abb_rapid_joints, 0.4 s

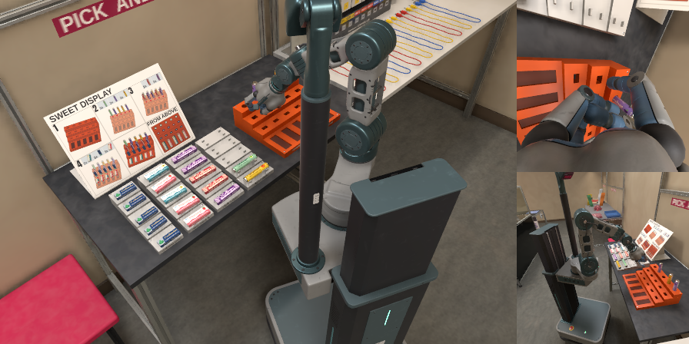R joints 38 -71 -6 136 3 15 40, 537 99 981, 51 27 -82, 86 -23 46, 0, tips 0 23 126, 22 0 158, 0 -18 94, -22 0 158. Torso joints 575. Base. Camera -615 425 1875, 68 -18 -71, -31 -95 -6
MoveAbsJ [38.1,-70.7,-6.0,135.9,2.9,15.0,40.2], vmax, fine, tool0;
g_MoveTo 0.0;
Set_thumb [0.0,23.3,126.2];
Set_index [22.1,0.0,157.6];
Set_middle [0.0,-17.5,94.1];
Set_ring [-22.1,0.0,157.5];
Set_torso [574.7];
Set_base [0.0,0.0,0.0];

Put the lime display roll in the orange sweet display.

MoveAbsJ [34.2,-68.7,-5.8,132.2,-0.5,28.2,57.6], vmax, fine, tool0;
g_MoveTo 0.2;
Set_thumb [0.0,29.1,119.6];
Set_index [22.2,0.0,157.6];
Set_middle [0.0,-22.8,95.2];
Set_ring [-22.4,0.0,158.3];
